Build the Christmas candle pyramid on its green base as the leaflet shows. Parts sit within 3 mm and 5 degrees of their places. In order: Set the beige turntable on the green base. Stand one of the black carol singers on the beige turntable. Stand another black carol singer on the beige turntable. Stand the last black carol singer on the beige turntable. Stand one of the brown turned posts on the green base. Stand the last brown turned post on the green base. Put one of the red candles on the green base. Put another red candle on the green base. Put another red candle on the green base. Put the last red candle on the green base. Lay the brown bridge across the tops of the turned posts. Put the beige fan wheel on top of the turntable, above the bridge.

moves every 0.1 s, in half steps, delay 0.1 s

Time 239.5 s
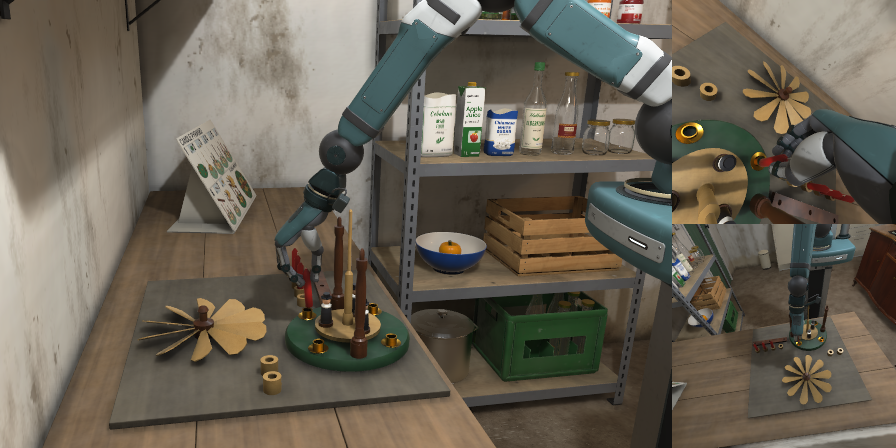C517 R489600503526597504404525511009t516535624i524558625m507560625e559475486

R504502499501502511500
R502502499502502509500
R502504499501500504500
R500506500
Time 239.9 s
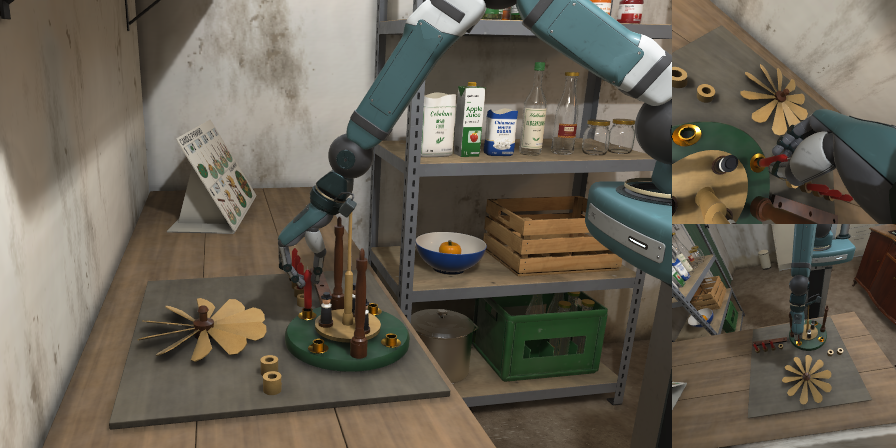C517 R490601503519598505402518513009t516535624i524558625m507560625e560474486

R500512500
R500514500
R500510500
hold
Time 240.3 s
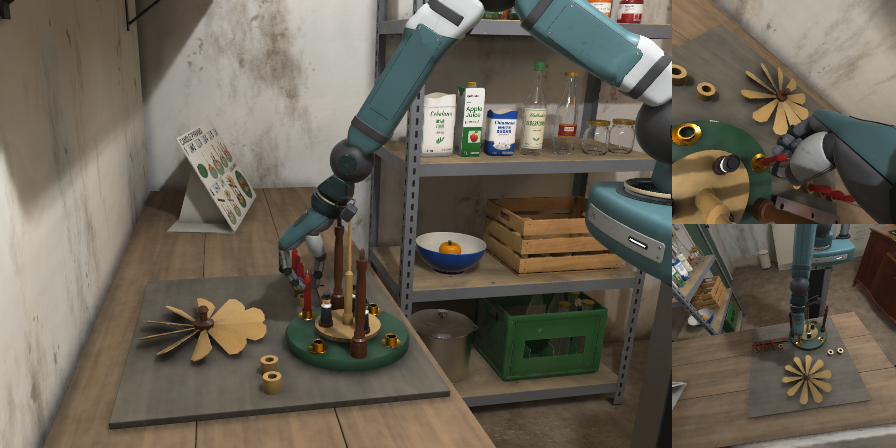C517 R490603502518598505402518512009t516535624i524558625m507559625e559475486

hold
hold
Rt501506499i499497500m499497499
R500502500t501509497i499495499m499495498
R500510500502498501500t501509497
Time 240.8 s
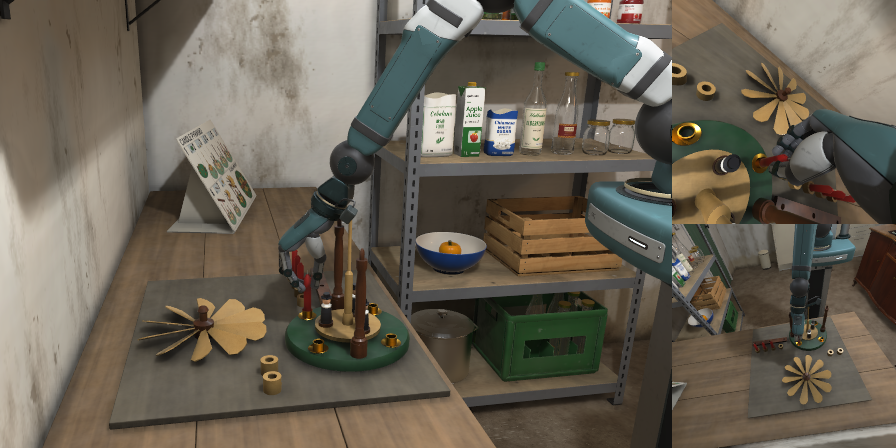C517 R490603502518598505402518512008t516536624i524558625m506559625e559475487

R500516500501496502500t501510497m500495497
R501518498501496502500i499495498m500494497
R502516499502496501500t501511496
R502512501t501512496i499494498m500493497
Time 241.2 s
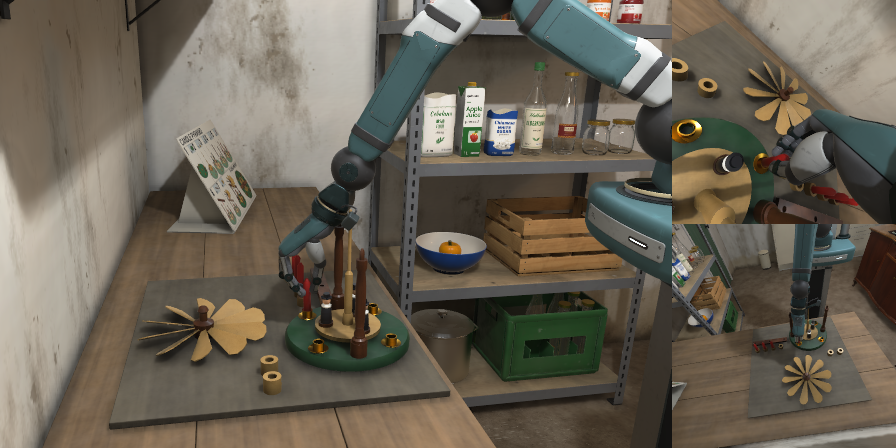C517 R490606502517598507402516511006t516537624i524556625m506558624e558476487

Rt501513496
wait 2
Rt500507498i499498499m500496499
Rt500500499i500501500m499500500
Rt500498500i500502500m500502500
Rt500496500i500504500m500505500
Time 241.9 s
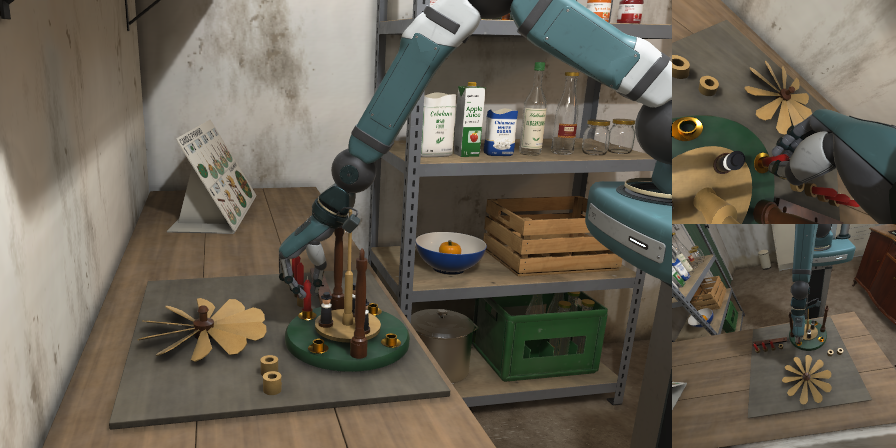C517 R490606502517598508402516510007t516536624i524557625m506559624e558477487

Rt500494500i500507500m501506500
Rt499494500i500508500m500506500
Rt499496500i500505500m500502500
Rm500500501
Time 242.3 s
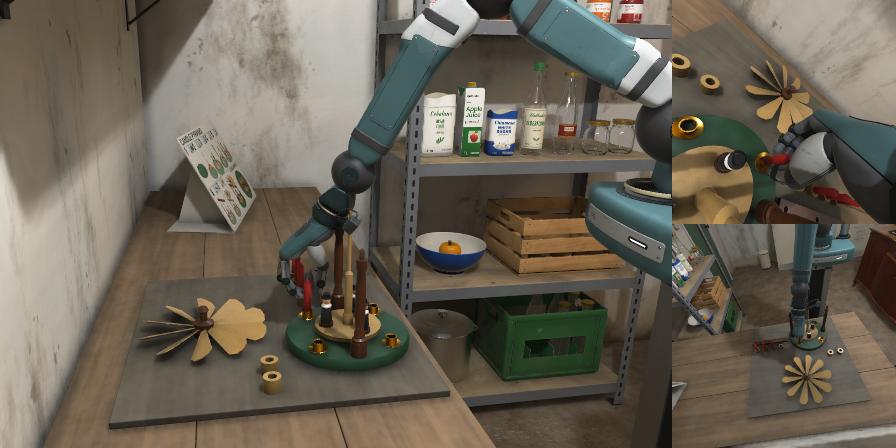C517 R490607503517598508402517510020t516530624i524564625m507565624e557477487

R500490500t500498501i500502501m500501501
R500472500
R497454503t500496500i500503500m500504500
R493442508501500498500
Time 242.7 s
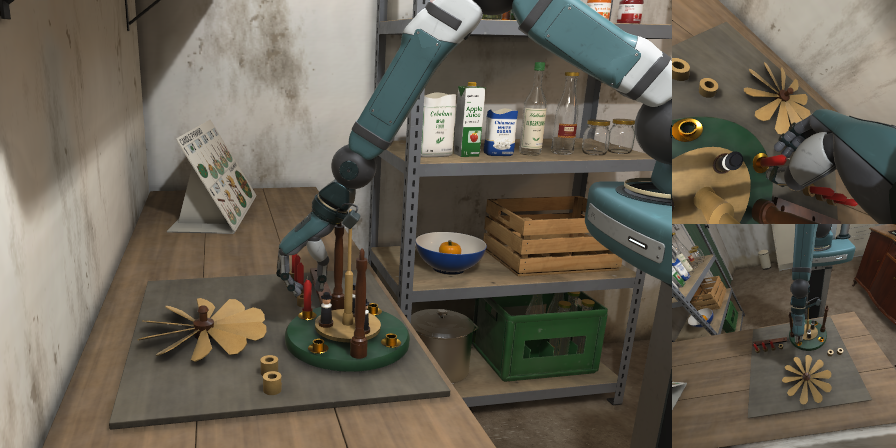C517 R490603503517598508402516510024t515527625i524567626m507566625e559476487

R482452532500504494500
R466476565498506487500t500499500i500501500
R458500592497508482500
R464516604497510482500
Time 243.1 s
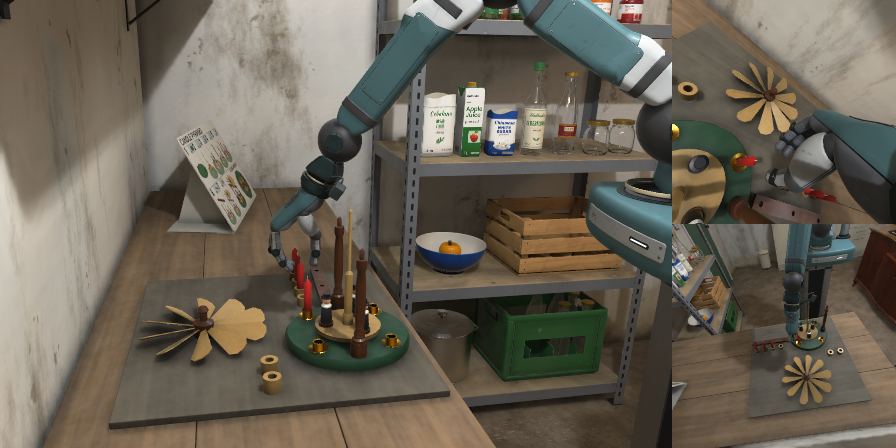C517 R485595511523597506403523513029t515525624i524568625m507569625e561474488

R479520604498510487500
R495524599499510489500
R506524583498508493500
R511522562499508496500
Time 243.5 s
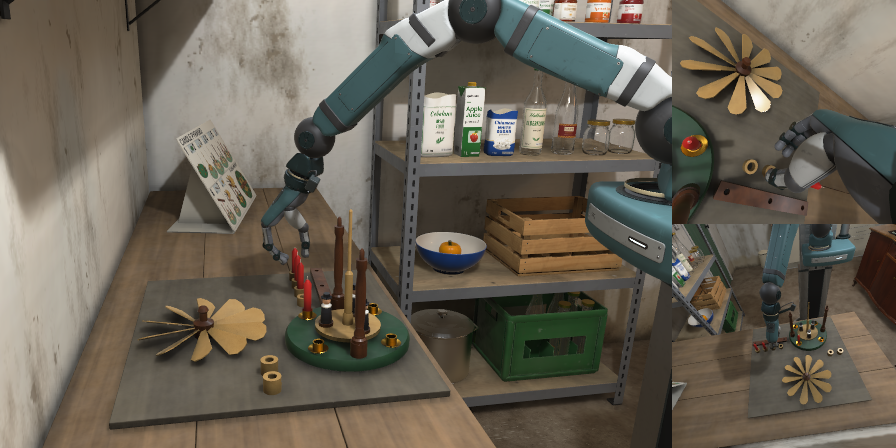C517 R482600532533594502407533519029t515525624i524569625m507569625e556486499

R513518539
R512516522500502500500
R505510510500502500500
hold
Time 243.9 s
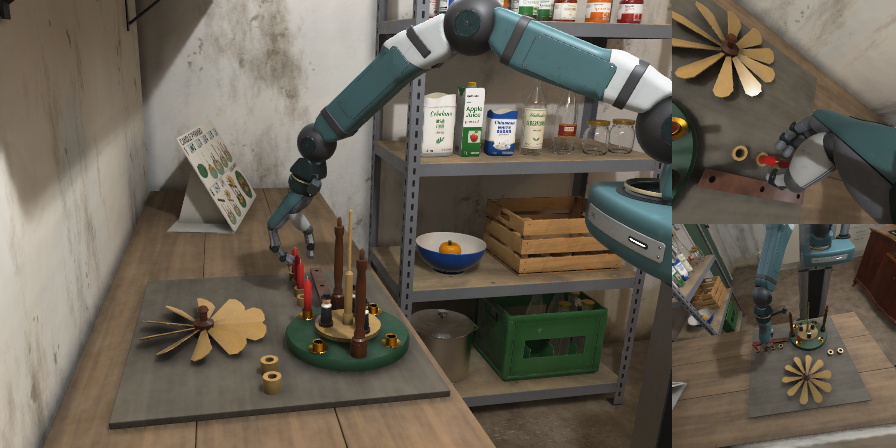C517 R484603539535594501408534522029t515525624i524569625m507569625e556491504

hold
hold
R502518501t500503500m500499500
R501538502i500499500
R501540502t500502500i499500500
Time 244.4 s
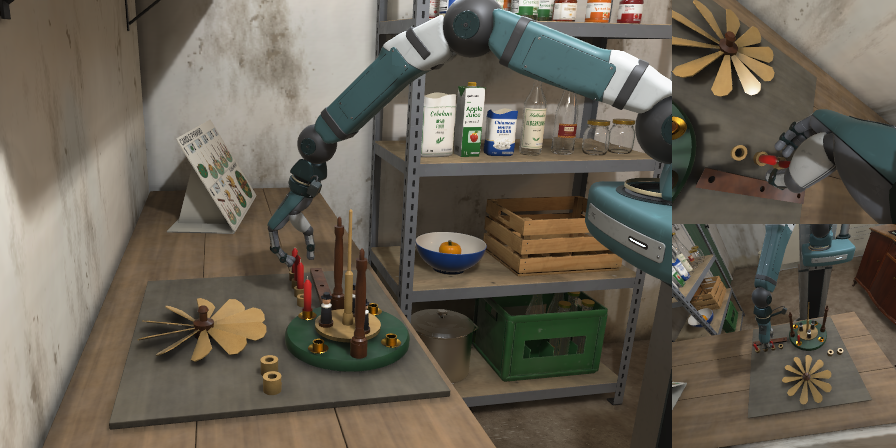C517 R484605539535594501409534522029t515525624i524569625m507569625e556492504

R499528502t500502500i500499500m500499500
R500514500
Rt500502500m500499500
Rt499500500i500498500m500498500
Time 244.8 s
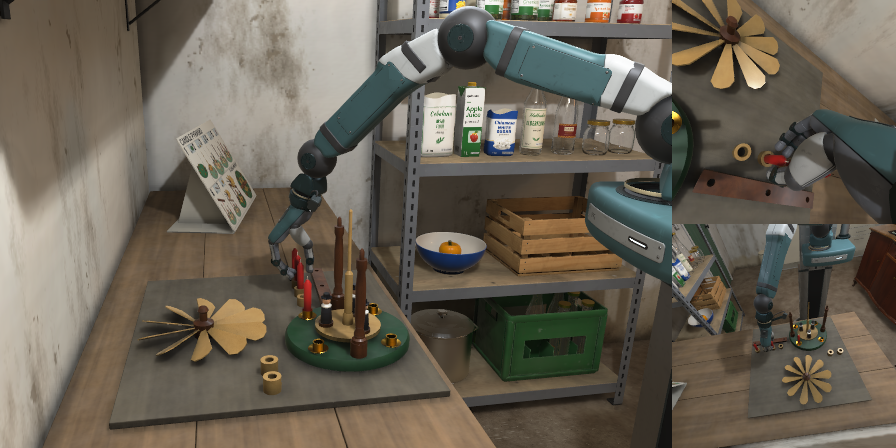C517 R484611539535594501409534522025t515528624i524568625m507568625e554496505

Rt500502500i500499500m500499500
Rt500504500i500496500m500496500
Ri500496500m500495500
Rt500504500i500496500m500495500
Rt500504500i500496500m500495500
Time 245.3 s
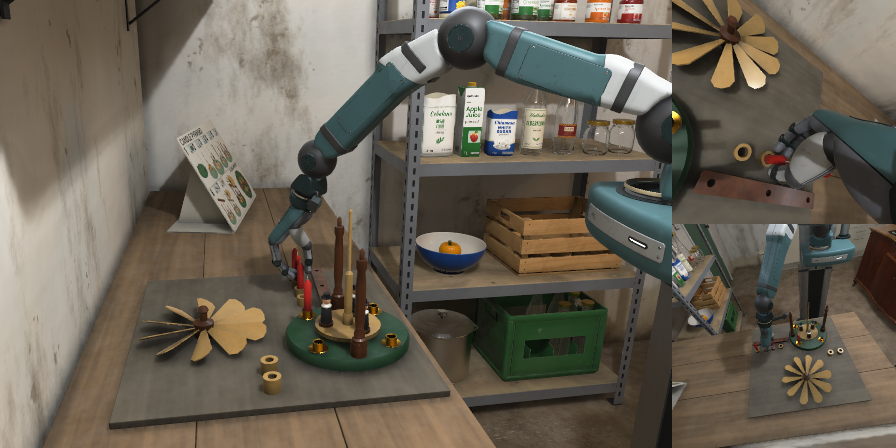C517 R484611539535594501409534522018t515531624i524564625m507564625e554496505

Rt500504500i500496500m500495500
Rt500504500i500496500m500495500
Rt500499500i500495500m500499500
Ri500495500
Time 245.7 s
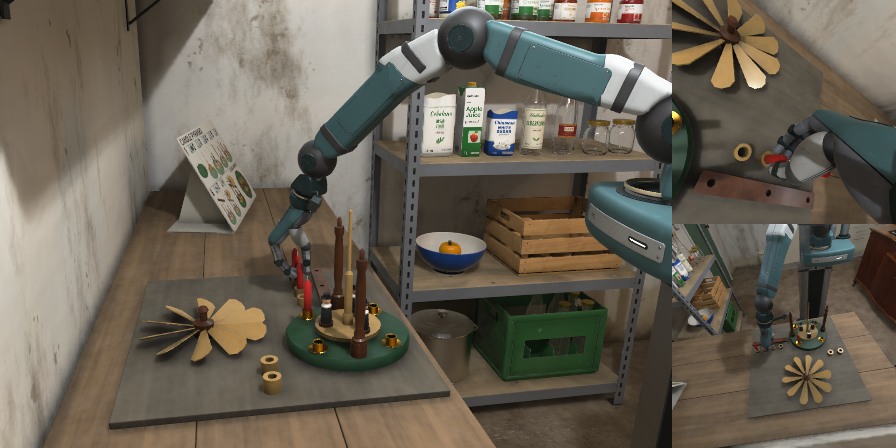C517 R484611539535594501409534522010t515534625i524560625m507559626e554496505

Rt500504499i499500500m500498499
hold
Rt500506499m500497499
Ri500499499
